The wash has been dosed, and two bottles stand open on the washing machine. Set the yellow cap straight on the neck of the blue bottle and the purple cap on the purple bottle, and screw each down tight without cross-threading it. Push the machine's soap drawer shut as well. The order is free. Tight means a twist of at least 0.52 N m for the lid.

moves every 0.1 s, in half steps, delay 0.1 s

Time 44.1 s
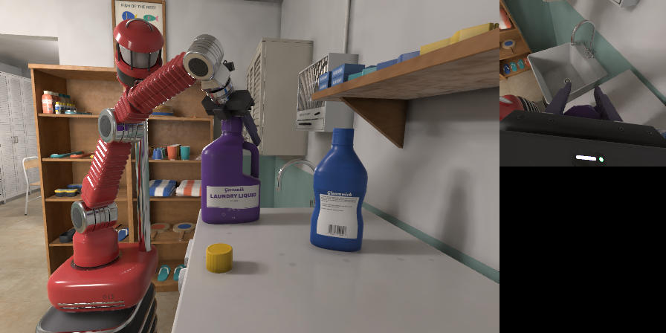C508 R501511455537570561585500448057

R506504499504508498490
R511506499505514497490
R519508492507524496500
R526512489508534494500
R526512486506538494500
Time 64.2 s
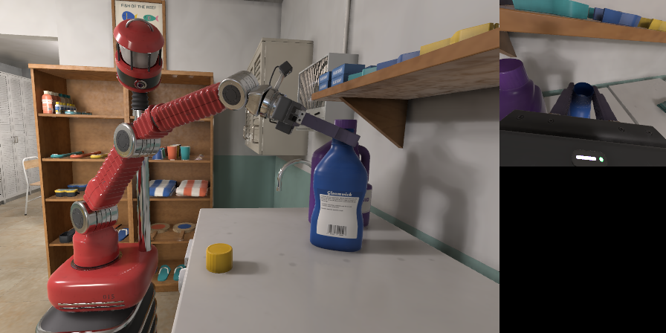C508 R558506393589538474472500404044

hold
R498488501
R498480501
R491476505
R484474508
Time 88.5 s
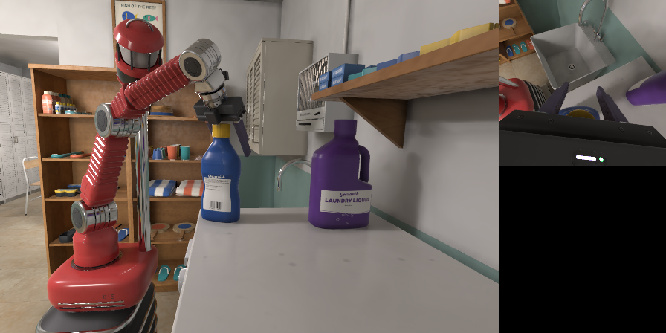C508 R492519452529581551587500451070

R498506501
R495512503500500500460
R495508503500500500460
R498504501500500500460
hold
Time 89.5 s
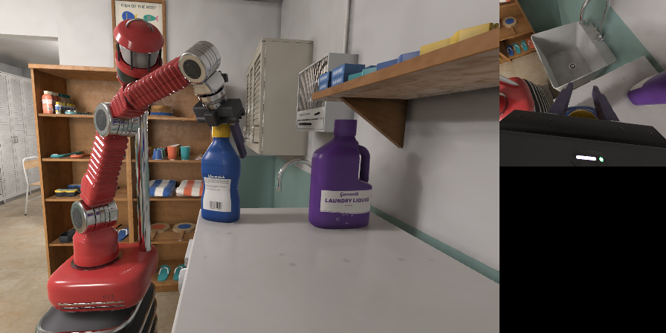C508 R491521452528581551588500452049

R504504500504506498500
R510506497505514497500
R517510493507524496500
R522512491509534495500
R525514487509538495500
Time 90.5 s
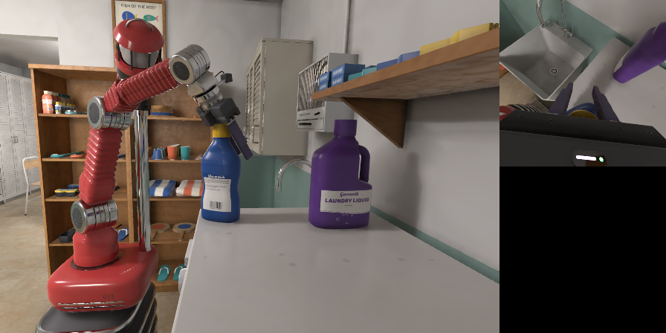C508 R498521447548581534557500418049

R517514480503540494500
R514516479503538494500
R513516477503538494500
R513516477503540494500
R510514476502540492500
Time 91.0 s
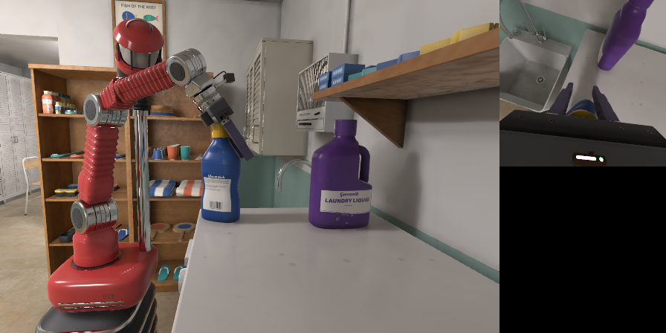C508 R501521441557581515526500403049

R508516477502538492500
R508518477502538492500
R507520476500538491500
R507522476499538489500
R507526474499538489500
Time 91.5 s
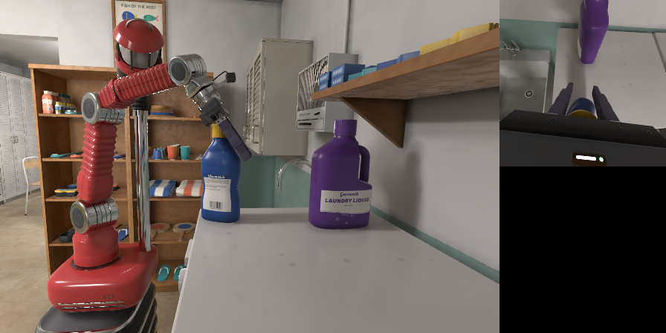C508 R501521434559581495492500400049

R507528474498540488500
R506532472497540486500
R504536473495538487500
R504538473493538488500
R503540471492538486500
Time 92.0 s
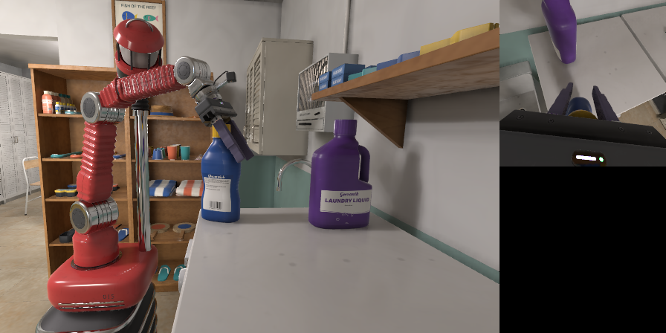C508 R500521428554581476459500409049

R500544470490538485500
R498546471489540488500
R497548472490538490500
R499548478488528490500
hold
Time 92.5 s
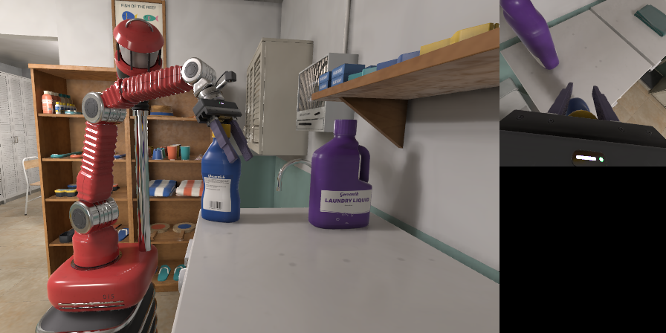C508 R497521423545580461434501425049

hold
hold
R506546481485512490500
R503548476485518490500
R498550471484528491500
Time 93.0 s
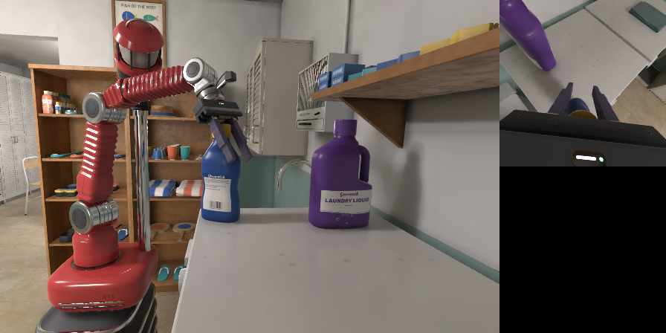C508 R496521423543580458430501429049

R492552468482538492500
R488550468480542492500
R487548466480544492500
R487546466477544492500
R486546469476542493500
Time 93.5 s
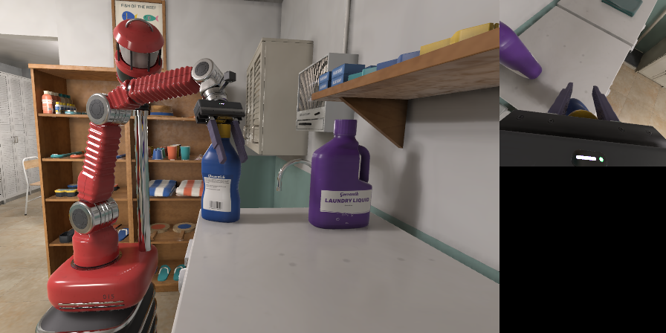C508 R492522420529581449413500451049

R493546474477532494500
R501546477
hold
hold
R502548478476514497500
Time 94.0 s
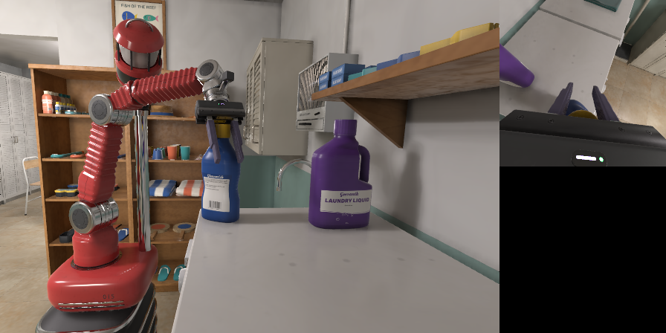C508 R490521419523580445407501463049

R499550476476522497500
R490550473475532500500
R484550474475540500500
R481550474475544500500
R480550475474544502500
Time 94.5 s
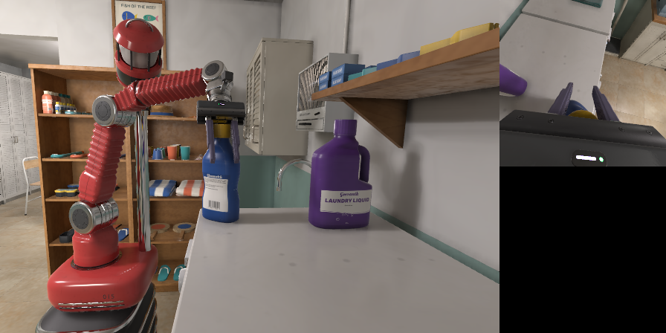C508 R486521418512580441402501481049

R478548475473544505500
R479548477473542505500
R486548478474530507500
hold
R500548479475510509500
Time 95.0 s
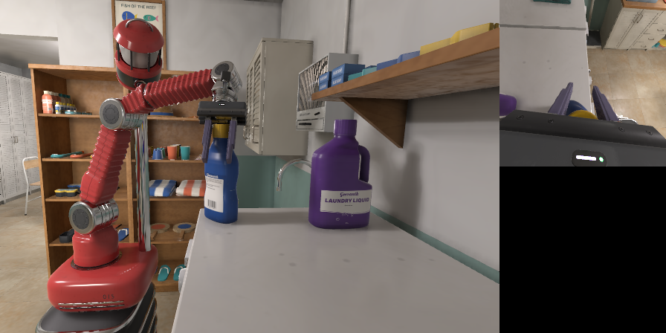C508 R481521417496580440400501507049

R500548479
R500546479477508508500
R499536485483508507500
R497524490489508506500
R497512495495506503500
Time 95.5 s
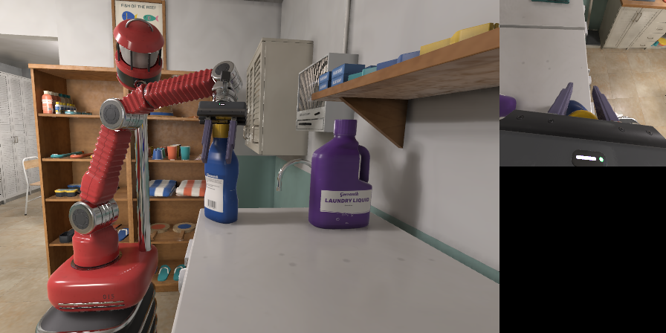C508 R481522417495580440400501509049

R497504499499504503521
R498498501501502502500
R498494501
R500490500
R500490500498500501516
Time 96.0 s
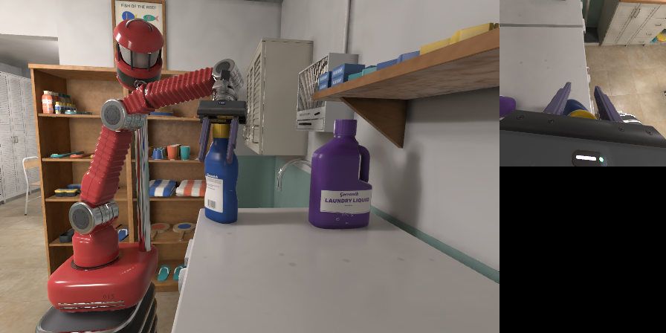C508 R480521418494581442401500510063

hold
R500494500
R504494500498494501500
R508490502497488499500
R512482505496480500500
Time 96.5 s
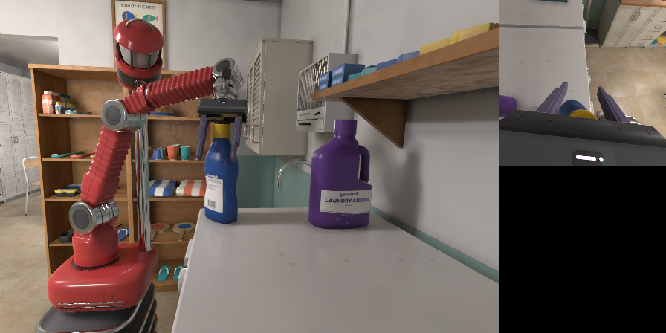C508 R481520418495581441400500508075

R515474508491474500500
R516470514486470499500
R516468521483470498500
R513468525480470497500
R510470527477470494500
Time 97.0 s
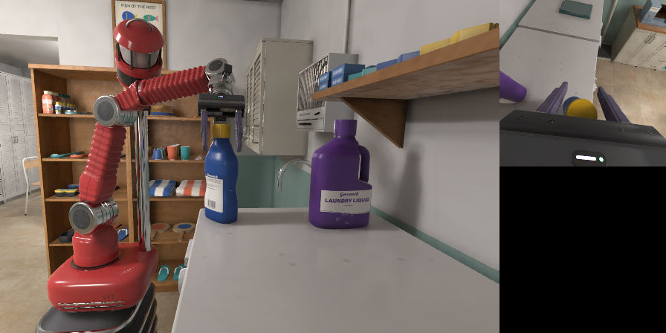C508 R485513421511573433401500483075

R505470527476470493500
R502472526477472492500
R501476524479472491500
R500480525479472491500
R499484523478470489500
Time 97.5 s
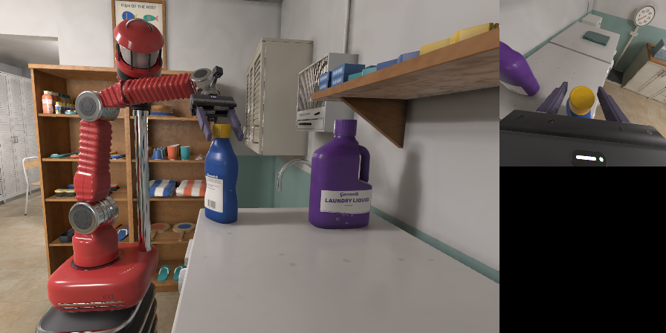C508 R486507428535557425409500458075

R499488519480470488500
R498490513484470488500
R498492510487468489500
R500494509491472491500
R501496506493476495500
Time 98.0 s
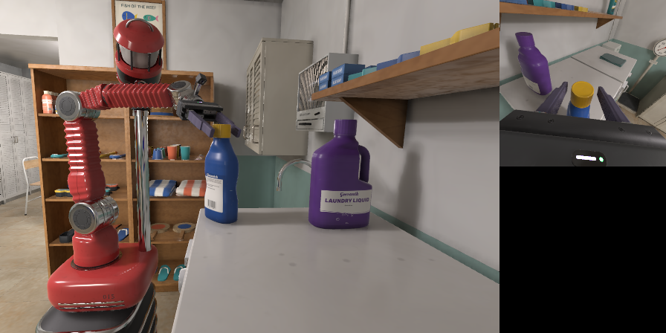C508 R486504432560540431424500435075

R502498504496482497500
R501498502500488500500
R501498502500494500500
hold
R500498500
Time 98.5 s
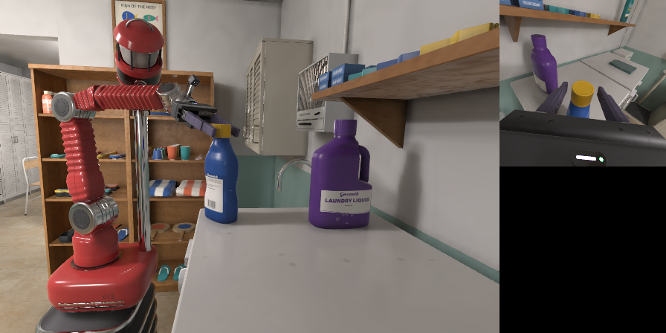C508 R486504433569537437433500426075

R500498500500500500460
R500498500500500500460
R500498500500500500460
hold
R500498500500500500460
R500498500500500500460
R500498500500500500460
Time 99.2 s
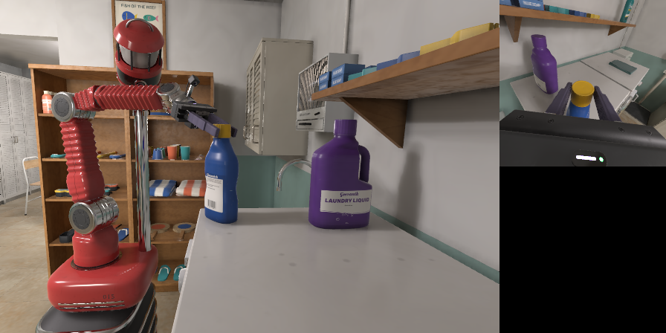C508 R486504433569537437433500426050

R500498500500500500490
R500498500500500500490
R500498500500500500490
hold
hold
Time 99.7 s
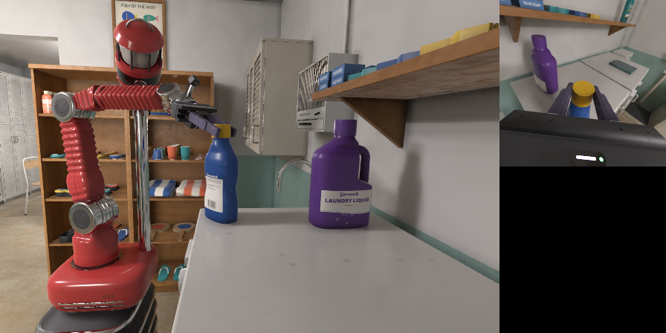C508 R486504433569537437433500426049

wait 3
R500490500
R500482500
R504478495500498500500
R511478492
R522484486499498498500
R531486481499496498500
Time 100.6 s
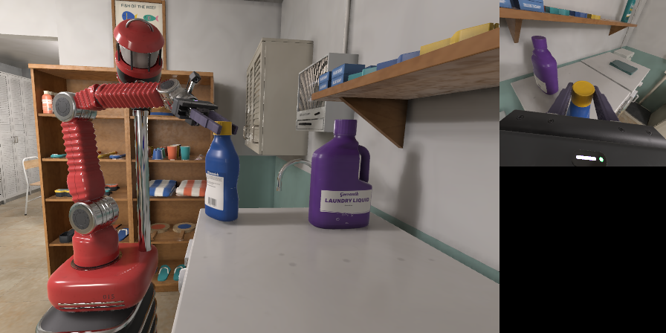C508 R488502431569538438433500426049

R540488477500494500500
R548488470499492498500
R556492465499492498500
R564492459499490498500
R566492458499490498500
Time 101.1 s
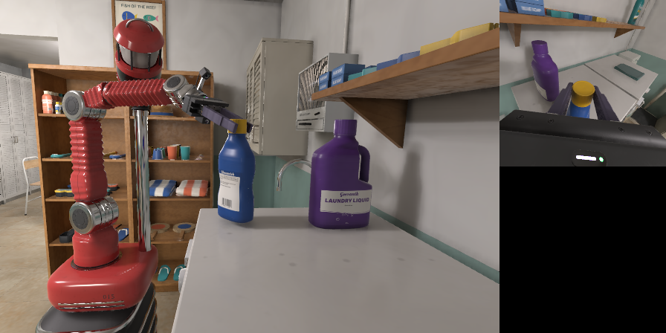C508 R499501424572538442437500422049

R565494456499490498500
R566494458499490498500
R568494457499490498500
R569492459499490498500
R567494460499490498500
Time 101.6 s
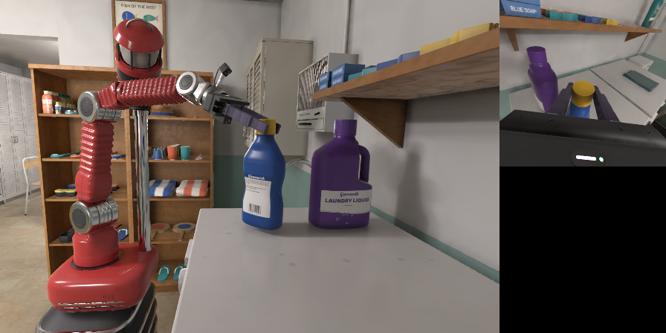C508 R517501413577538449445500417049

R567494460499488498500
R568494462499488498500
R570492465499490498500
R570494470499490498500
R566494472499490498500
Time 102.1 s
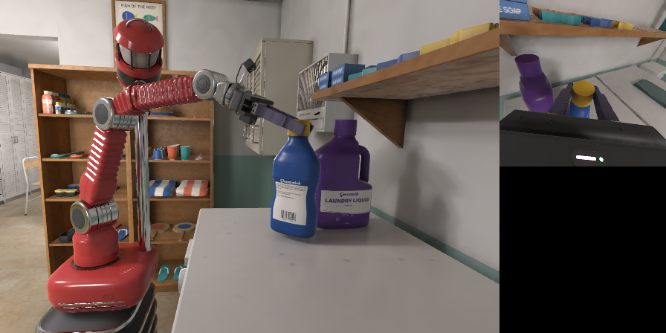C508 R538501401582538458454500411049

R561494474499490498500
R551492482499492498500
R542494485499494498500
R531498490499496498500
R521502493499496498500
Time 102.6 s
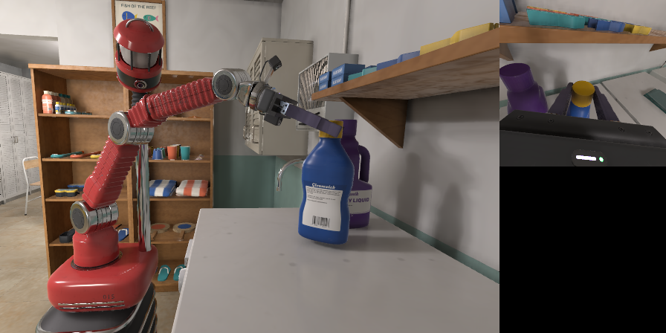C508 R551501396585538463460500408049

R511504499
R502506499
R499508503
R498510501500500500531
hold
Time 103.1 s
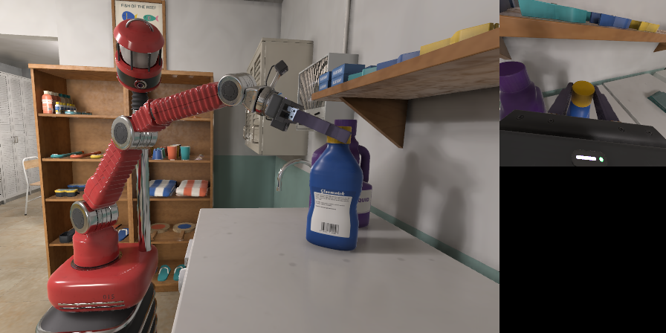C508 R554504395586537465462500407049

R500508500
hold
hold
hold
hold
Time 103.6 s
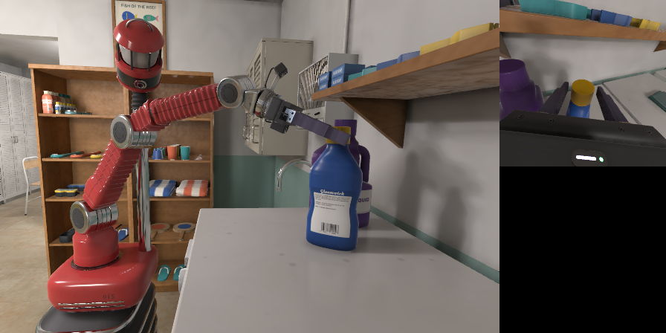C508 R554505395586537465462500407075

hold
hold
hold
R480494509
R454492520
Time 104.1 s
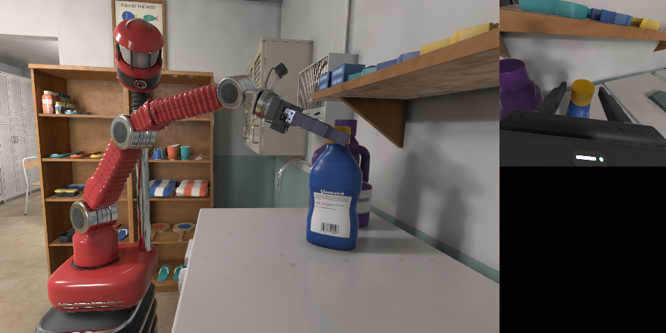C508 R554505395586538465462500407080

R426488530
R411494536
R403492540
R405492539
R415494536
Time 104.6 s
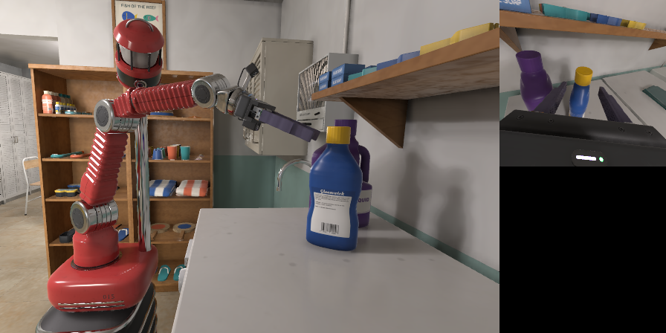C508 R533504403586537465462500407080

R428494531
R447498524
R461496516
R479498507
hold
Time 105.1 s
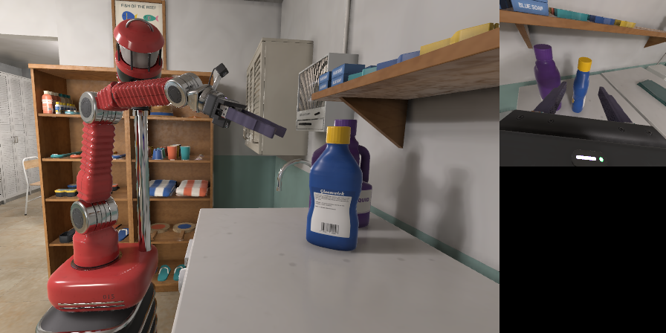C508 R518503410586537465462500407080

hold
hold
hold
hold
hold
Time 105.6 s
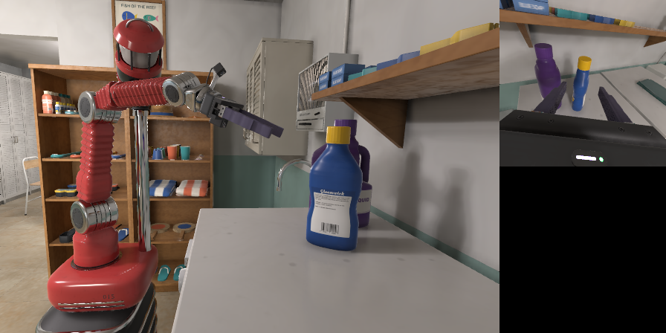C508 R517503410586538465462500407080

hold
hold
hold
